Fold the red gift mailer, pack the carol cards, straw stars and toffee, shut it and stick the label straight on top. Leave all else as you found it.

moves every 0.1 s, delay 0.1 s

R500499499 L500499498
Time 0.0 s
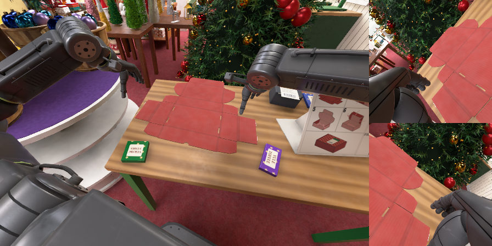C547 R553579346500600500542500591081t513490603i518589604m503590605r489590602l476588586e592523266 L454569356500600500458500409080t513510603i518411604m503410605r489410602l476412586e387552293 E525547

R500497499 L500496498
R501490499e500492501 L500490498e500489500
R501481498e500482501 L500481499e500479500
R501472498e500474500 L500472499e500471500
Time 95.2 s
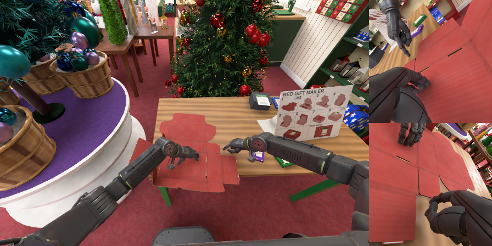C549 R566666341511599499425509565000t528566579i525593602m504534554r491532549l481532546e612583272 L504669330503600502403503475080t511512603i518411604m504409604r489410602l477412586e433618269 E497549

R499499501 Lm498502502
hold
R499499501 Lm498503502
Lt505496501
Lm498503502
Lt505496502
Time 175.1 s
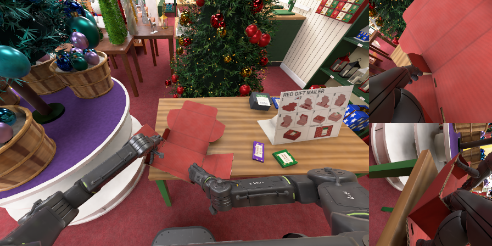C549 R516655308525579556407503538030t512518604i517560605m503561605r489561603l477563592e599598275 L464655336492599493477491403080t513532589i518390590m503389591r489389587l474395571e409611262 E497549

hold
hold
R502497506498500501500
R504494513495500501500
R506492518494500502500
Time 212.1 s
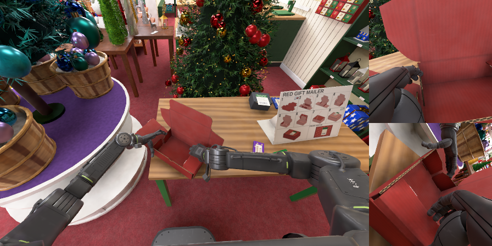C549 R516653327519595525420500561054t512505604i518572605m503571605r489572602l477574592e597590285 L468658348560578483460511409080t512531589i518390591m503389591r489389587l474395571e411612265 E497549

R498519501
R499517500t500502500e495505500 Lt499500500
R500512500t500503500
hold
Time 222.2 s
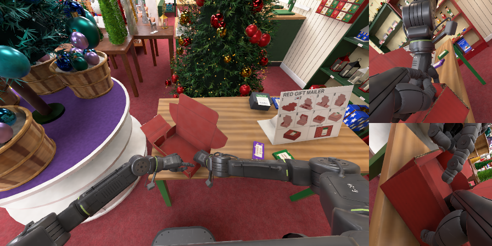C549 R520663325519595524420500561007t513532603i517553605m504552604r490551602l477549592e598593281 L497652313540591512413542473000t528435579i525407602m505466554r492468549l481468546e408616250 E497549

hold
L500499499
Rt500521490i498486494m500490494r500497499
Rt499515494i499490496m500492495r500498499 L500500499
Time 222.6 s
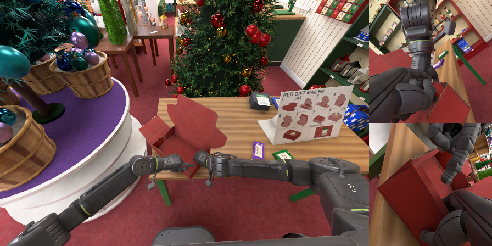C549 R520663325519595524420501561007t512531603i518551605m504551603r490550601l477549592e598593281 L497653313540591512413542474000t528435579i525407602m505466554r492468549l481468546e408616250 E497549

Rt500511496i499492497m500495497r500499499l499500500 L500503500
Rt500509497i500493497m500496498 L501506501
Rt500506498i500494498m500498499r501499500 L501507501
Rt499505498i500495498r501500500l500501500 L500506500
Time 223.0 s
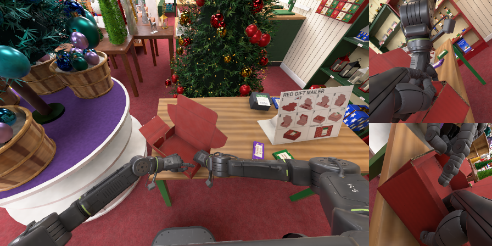C549 R520663325519595524420500561009t512530603i518552605m503552603r490551601l476550592e598593281 L497654313541591512413542474000t528435579i525407602m505466554r492468549l481468546e409616250 E497549

Rt499505499m500498500 L500505499
Rt499504499i499496499m500499500 L500504499
R499500499t500505499m500498500l500499500 L500504499
Rt500506498i500495499r499501501l500499500 L500504499
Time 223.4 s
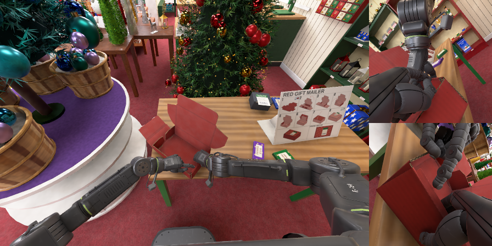C549 R520663325519595524420500561011t512529604i518553605m503552604r490551601l477550592e598593281 L497656313541591512413542474000t528435579i525407602m505466554r492468549l481468546e409617250 E497549

R500501499 L500504499
R500501499 L500503499
Rr500499500 L500503499
R500501499t500505499 L500503499
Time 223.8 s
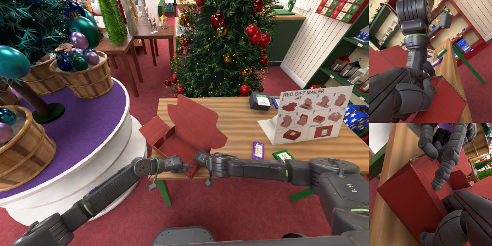C549 R520663325519595524421500561010t512529604i518552605m503552604r489552602l477550592e598594281 L497657313541590512414543474000t528435579i525406601m505466554r492468549l481468546e410617250 E497549

L500503499
R500502499 Li499503501
Rt500508498r500499500
Rt501509497i499495498m501497499 Li499505502
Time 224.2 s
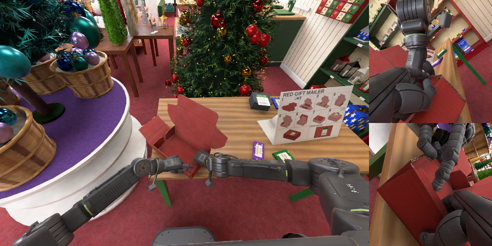C549 R520663325519595524421500561010t512529604i518552605m503552604r489551602l477550592e598594281 L497658314541590513414543474000t528435579i524404601m505466554r492468549l481468546e410617250 E497549

Li500506502
R500501500r500499500 Li500506502
Rt501508498i500495499 Li500507502
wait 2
L501496501
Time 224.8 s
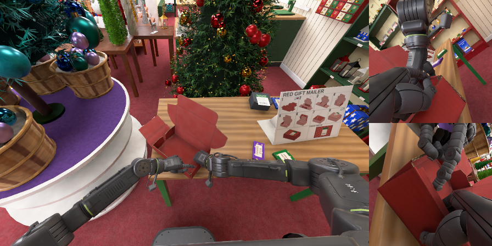C549 R520664325519595524420500561008t512530604i518551605m504551604r489550602l477550592e598594281 L497657314541590513414543474000t528435579i524405601m505466554r492468549l481468546e410617250 E497549

L502491501
L503489500i500507503
L504491498i500502501
L503497497i500497500
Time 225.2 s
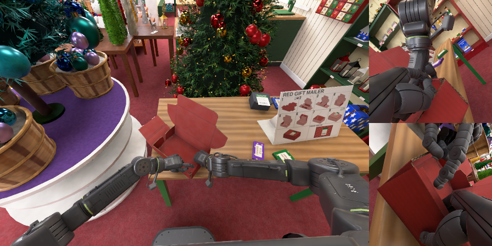C549 R520664325519595524420500561008t512530604i518551605m504551604r489550602l477550592e598594281 L498655314541591512413542473000t528435579i524412603m505466554r492468549l481468546e409617250 E497549

L502502498i500496499
L500505499
L500506499
L500505499
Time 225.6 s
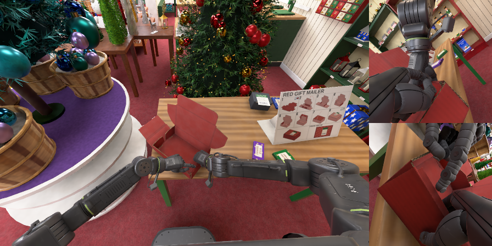C549 R520664325519595524420500561008t512530604i518551605m504551604r489550602l477550592e598594281 L498656313541591512413542474000t528435579i524408602m505466554r492468549l481468546e410617250 E497549

L500505499
L499506500
L499506500i500501500
L500506500
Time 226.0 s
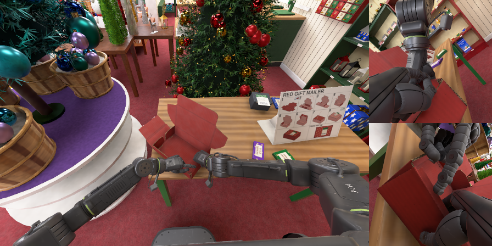C549 R520664325519595524421500561008t512530604i518551605m504551604r489550602l477550592e598594281 L498657314541590513414543474000t528435579i524404601m505466554r492468549l481468546e410617250 E497549

Li500505502
Li500505502
Lt499500500
Li500506502
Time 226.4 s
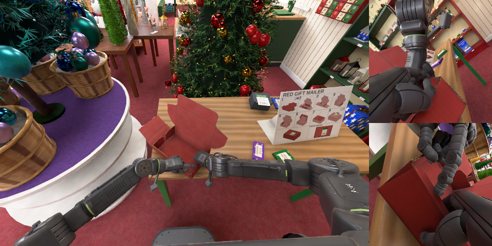C549 R520664325519595524421500561008t512530604i518551605m504551604r489550602l477550592e598594281 L498658314542590513414544474000t528435579i524403599m505466554r492468549l481468546e411617250 E497549

Li500507503
hold
Li500508503
Rt502508498i500496499m500498499r500499500 Li500509504
Rt502506498 Li500509504
R500502500 L500503500499500504500i500510504
R500503500i500497499m500499500r500498499 L499503500499501506500i500512504
R500504499 L499502500498501507500i500513504
R500505499t502506499i500498499 L499502499498502507500i500513504
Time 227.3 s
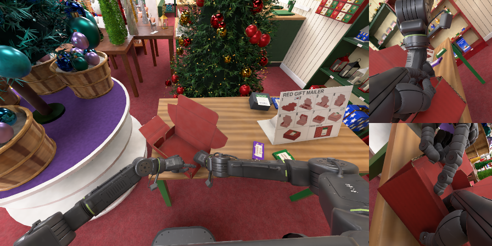C549 R520664325519595524420500561008t512529604i518550605m504550604r489549602l477550592e598594281 L498657314539591512413541474000t527435579i524405601m505466554r492468549l481468546e410617251 E497549

R500506499 L500502499498502508500i500513504
R500506500 L500503499498502508500
R500506500i500499500 L500503499498502508500
R501506500 L500504500498502508500i500514505
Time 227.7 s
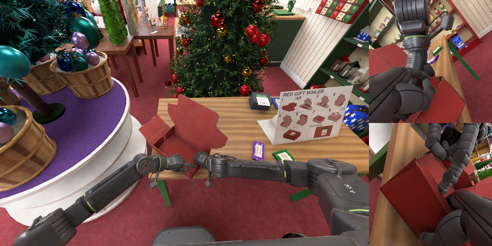C549 R520665325519595524420500561009t512529604i518550604m504550604r489549601l477550592e597594281 L498656314534593510410536474000t527435579i524405600m505466554r492468549l481468546e410616253 E497549

R501505500
R501505500 Li500516505
Rt501506498r500500501
R500504500 L501507499i500517505
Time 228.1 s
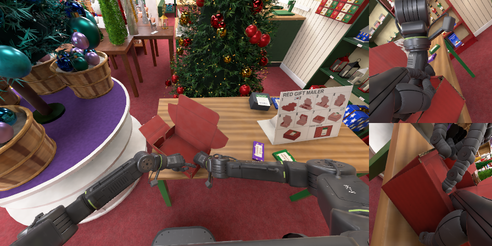C549 R520667325519595524420500561009t512529604i518550605m504550604r489549602l477550592e597595281 L498656314531595508409532475000t527435579i525404601m505466554r492468549l481468546e411616255 E497549

Rr500499500 Li500518505
Rr500498499
L500507498i499519506
Li498520506
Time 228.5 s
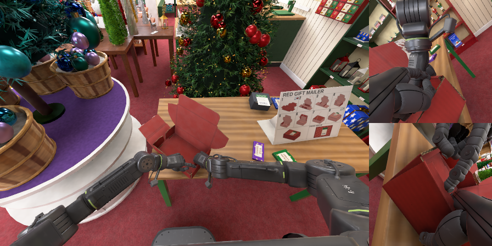C549 R520667325519595524420500561009t512529604i518550605m504550604r489549602l477550592e597595281 L498656314532595508409533475000t527435579i525404601m505466554r492468549l481468546e411616255 E497549

hold
Li499519505
Li499519505
Li499520505
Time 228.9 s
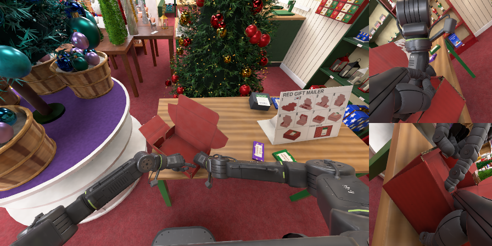C549 R520667325519595524420500561008t512529604i518550605m504550604r489549602l477550592e597595281 L498656314532594508409533475000t527435579i524405601m505466554r492468549l481468546e411616255 E497549

L500508498i499521505
L500509498
L500510498i499522505
L500511498
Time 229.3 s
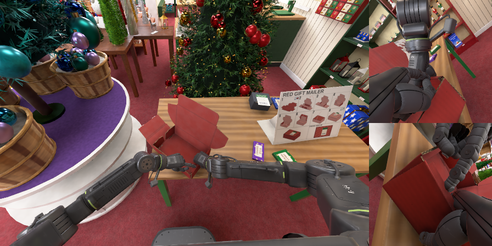C549 R520667325519595524420500561008t512529604i518550605m504550604r489549602l477550592e597595281 L498656314532594508409533475000t527435579i524405601m505466554r492468549l481468546e411616255 E497549

L500512498i499523505
L500512498i499524505
L500512498i498525506
Li498526506
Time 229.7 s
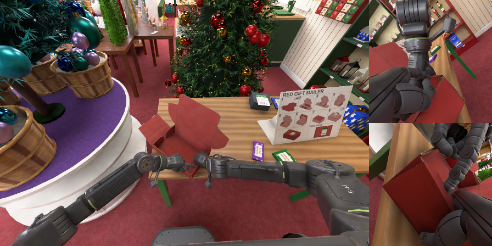C549 R520667325519595524420500561008t512529604i518550605m504550604r489548602l477550592e597595281 L498657314533594509409534475000t527435579i525403600m505466554r492468549l481468546e411616255 E497549

Li498527506
hold
Li498528506
Li497529506
Li497530506
hold
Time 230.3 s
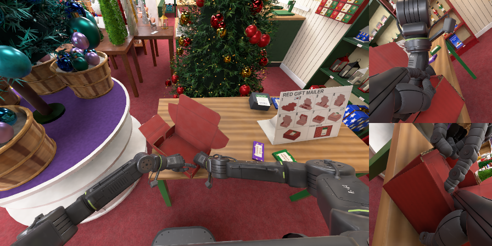C549 R520667325519595524420500561008t512529604i518550605m504550604r489548602l477550592e597595281 L498657314533594509409534475000t527435579i525403600m505466554r492468549l481468546e411616254 E497549

Rr501499500 Li497531506
Rt501505499
Rt500502500r500499500 Li498532505
Rt500499500i500501500m500501500r499500500l500501500
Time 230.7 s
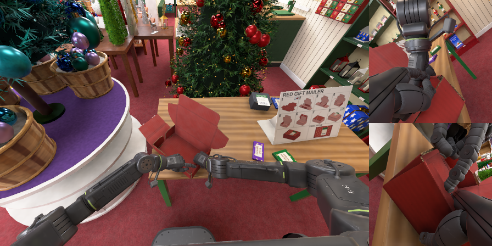C549 R520667325519595524420500561009t512529604i518550605m504550604r490549602l477550592e597595281 L498657314533594509409534475000t527435579i524404600m505466554r492468549l481468546e411616254 E497549

Rt500499500i500502500m500502500r499502500l500502500
Rt500498500i500503500m500503500r500503500l500503500 Li498532505
Rt500498500i500503500m500503500r500503500l500503500
hold
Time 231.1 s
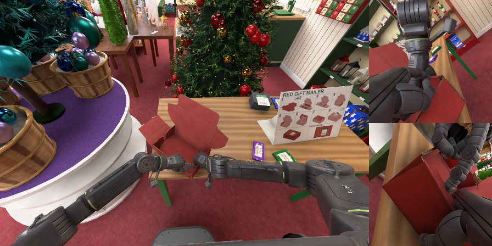C549 R520667325519595524420500561014t512526604i518553605m504553604r489551602l477552592e597595281 L498657314533594509410535475000t527435579i525404600m505466554r492468549l481468546e411616254 E497549

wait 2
Li497532506
hold
L500508498
L500506498
